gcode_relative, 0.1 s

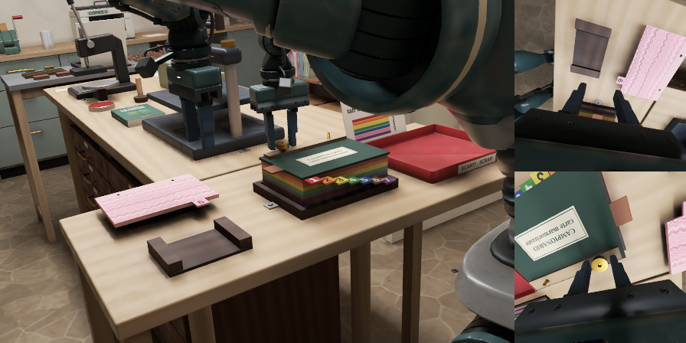R 517 -56 106, 1 0 -100, 34 94 0, 35. L 465 171 181, 0 0 -100, 99 -14 0, 50. Base. Camera -252 615 423, 74 -58 -35, -64 -77 -8

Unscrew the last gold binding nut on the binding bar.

T1 G91 G1 X0.0 Y0.0 Z0.0 A0.1 B-0.1 C-12.0 S35.4
